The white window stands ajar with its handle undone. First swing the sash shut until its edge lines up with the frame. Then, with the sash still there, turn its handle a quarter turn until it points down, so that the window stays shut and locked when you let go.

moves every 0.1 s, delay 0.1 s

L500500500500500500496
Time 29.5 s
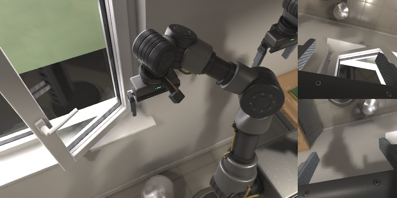C556 R595654388500600500409500460110e664627384 L501654347500600500409500460110e566628341

L498502497498501500500
L494504493494504501497
L487507489490507503500
L481509486487509504496
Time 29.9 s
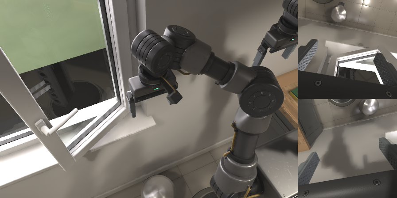C556 R595654388500600500409500460110e664627384 L499655344498600493407496464103e565629343

L476510484485511505500
L473510484484512506496
L471510485485513507500
L469510486486513507497
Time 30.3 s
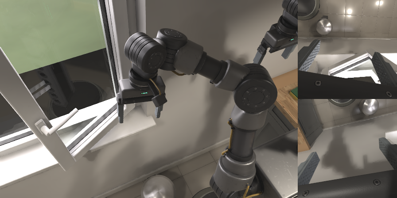C556 R595654389500600500409500460110e664627384 L488660338488596474403483482095e563630346

L468509488488513508500
L466509491489514509496
L464510493490516510500
L463512496492517510497e499493481
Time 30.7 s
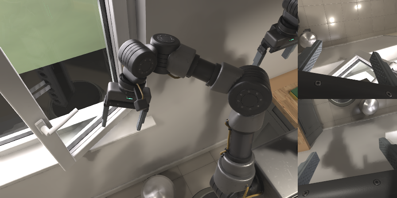C556 R595654388500600500409500460110e664627384 L474664335471588463404471505088e560628341

L463513499494517510500e501494483
L465514503496517510496e502495486
L466514506499518510500e501495486
L468516509501518510497e501496486
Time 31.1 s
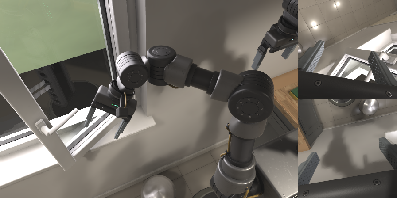C556 R595654388500600500409500460110e664627384 L460669335452581466413460529081e560627336

L471517512503518510500e501496487
L474517514506518510496e501497488
L478515515508517510500e501497488
L482515516510517509496e500497488
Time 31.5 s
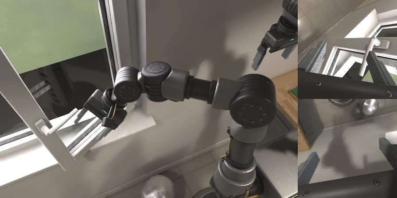C556 R595654388500600500408500460110e664628384 L449676340435575485428447545074e560626332

L486513516511516509500e500497491
L490511517513514508497e499498493
L493508517514513508500e499499494
L496506516515512508496e498499494
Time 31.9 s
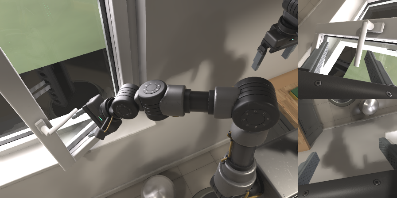C556 R595654388500600500408500460110e664627384 L444681347427567510445432548067e559625329

L499503514516511508500e498499495
L501499513517510508497e497499495
L501497511515508507500e496499495
L502496508513506505500e496500495
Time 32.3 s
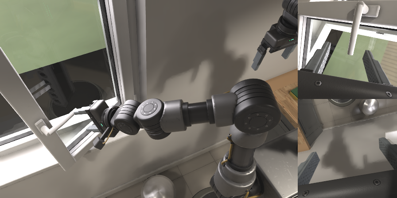C556 R595654388500600500409500460110e664627384 L444681353423554534459417538060e558625327

L501497504508504503500e497500496
L501499502504502502500
hold
hold
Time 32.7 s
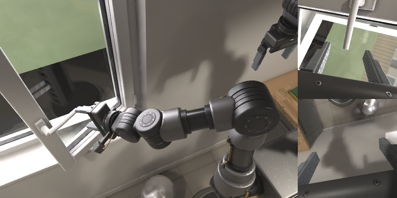C556 R595654388500600500408500460110e664628384 L444680354423549541463413533060e557625326

L499500501500500500496
L493504504e492503511
L486509509500500500492e484507523
L479513513e477511532
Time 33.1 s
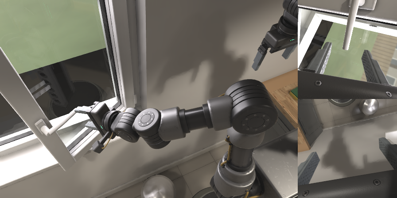C556 R596654388500600500409500460110e664628384 L442682355423549541463413533051e554626331

L475515515500500500495e473515536
L473516515e471519537
L475516514500500500496e472518529
L481513510
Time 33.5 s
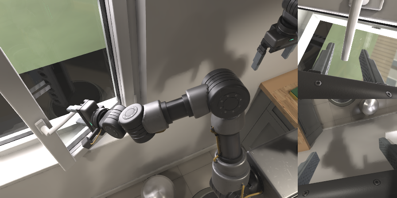C556 R595654389500600500408500460110e664628384 L431688361423549540462413533042e543633344

L487508506
L494504502
hold
hold
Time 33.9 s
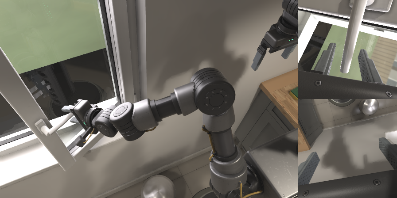C556 R595654388500600500409500460110e664627384 L428691363423549541463413533042e539635346

L501499501500500500460
L500499501500500500460
L500500500500500500460
L500500499500500500463
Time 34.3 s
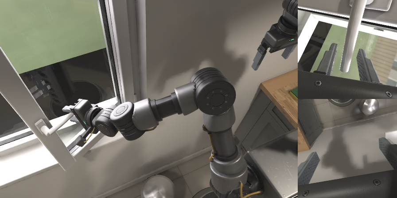C556 R595654388500600500408500460110e664627384 L428691363423549541463413533023e539635346

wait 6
L500499499
hold
hold
L493499504500503500500
L485499511500506500500
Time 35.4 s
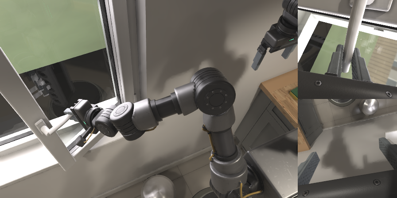C556 R595654389500600500409500460110e664628384 L428691363423549541462413533016e538635346

L476499520500511500500
L470499526500513501500
L468499530500514501500
L470499530500514501500
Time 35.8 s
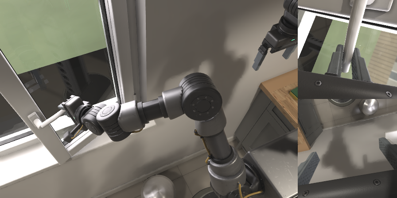C556 R595654388500600500409500460110e664627384 L418691371430550551467414538016e524639342

L473499531500513501500
L476499530500512501500
L480499527500511501500
L484499522501509501500
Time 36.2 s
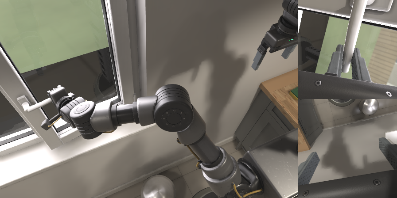C556 R595654388500600500409500460110e664627384 L408691384441550563475414544016e509647338

L489499517501507501500
L491499513501505501500
L494499510501504501500
L495499507501503501500
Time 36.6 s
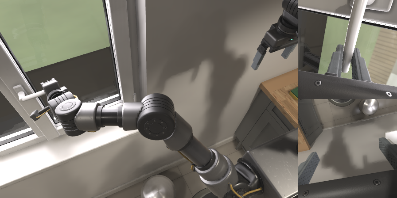C556 R595654389500600500409500460110e664628384 L404691392447550569479414546016e501653336

L496499504
L496499504
hold
hold
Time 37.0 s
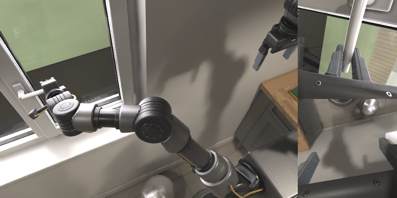C556 R596654388500600500409500460110e664628384 L404691392448550569479414546016e501653336

hold
L496504503499501505500
L495510502496500510500
L494519501493499515500
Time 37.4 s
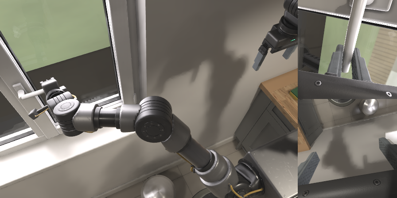C556 R596654388500600500408500460110e664627384 L403691392445547569483413546017e502653338

L493528500490500518500
L491534498488500520500
L489534497488500519500
L487532496488500518500e502513523
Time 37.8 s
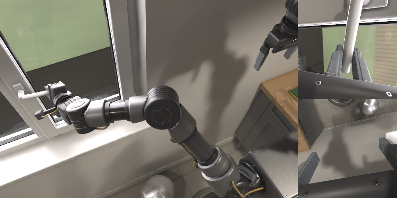C556 R597654388500600500408500460110e664627384 L402696391433537564506416554017e507654349

L485530496488501517500
L484528495488500517500
L482528494488500518500
L479527493488500518500
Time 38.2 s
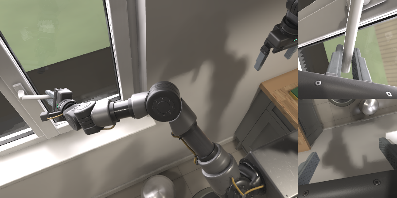C556 R597654388500600500408500460110e664627384 L399702390425526561526427564017e507659356

L478525493488499518500
L476523492489499518500
L474522491489499519500
L472520490489499519500
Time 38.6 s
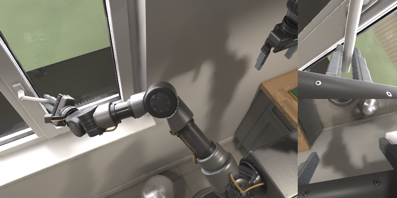C556 R598654388499600500409499460110e664627384 L395706388420513558543444571017e505667362

L470518489488498519500
L469516488489498519500
L468513488489499519500
L468510488489499519500
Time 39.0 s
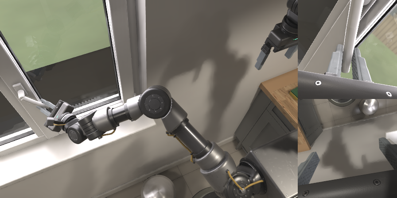C556 R598654389499600500409499460110e664627384 L390710386418498557554465577017e500677364

L468507488489498519500
L469504488489498520500
L471501489490499519500
L473500490492499516500
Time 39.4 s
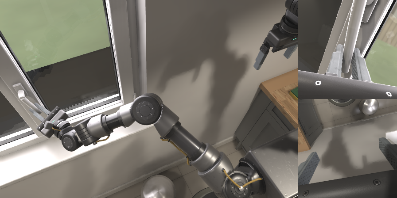C556 R597654389500600500409499460110e664627384 L383711383420485558560490579017e494686363

L476498491494498513500
L481498493496498507500
hold
hold
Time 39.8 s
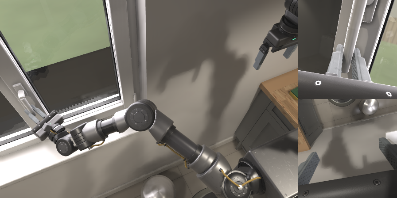C556 R597654389500600500408500460110e664627384 L381711382423479560561500579016e491690361

hold
hold
L493499498500499501500
L499499500500500500519
L501500501
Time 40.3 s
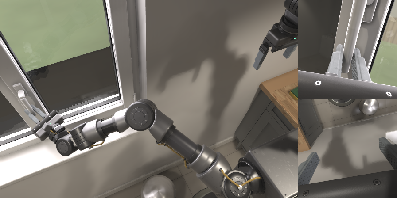C556 R596654389500600500409500460110e664627384 L381711382423479560561500579016e492689362

hold
L501499500
L502499502
hold
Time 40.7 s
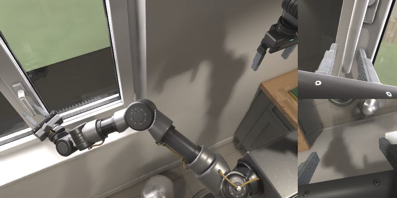C556 R595654388500600500409500460110e664627384 L381711382423479560561500579035e492689362

L502501501
L507502494
L515504487500500500515
L525506479
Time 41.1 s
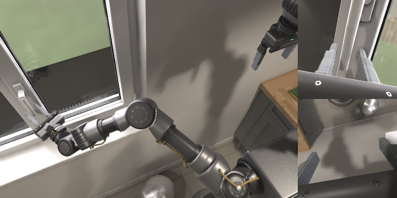C556 R595654388500600500408500460110e664627384 L383712380422479560561500579035e494688363

L534508474500500500534
L538508472
L536509473500500500538
L531508476
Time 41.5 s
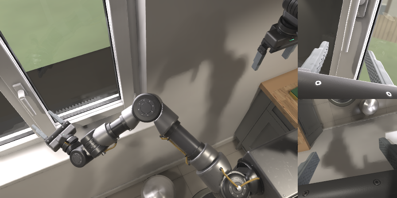C556 R596654388500600500408500460110e664627384 L397715369422479559561500579081e499688369

L524507481
L514504489
hold
hold
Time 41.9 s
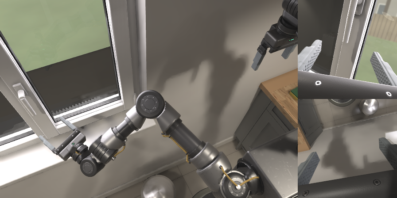C556 R595654388500600500409500460110e664627384 L404717364422479560561500579090e500691372

hold
hold
hold
L500501500
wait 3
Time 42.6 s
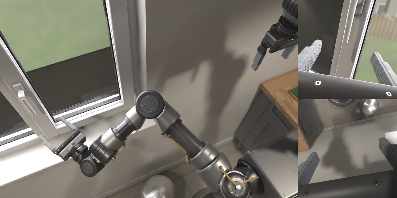C556 R595654388500600500409500460110e664627384 L404717364422479560561500579090e500691372

hold
hold
hold
hold
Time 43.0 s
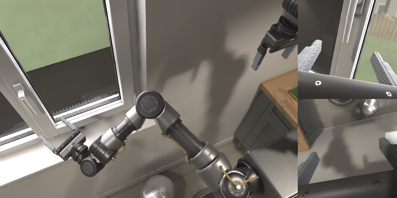C556 R595654388500600500409500460110e664627384 L404717364422479560561500579090e500691372

hold
hold
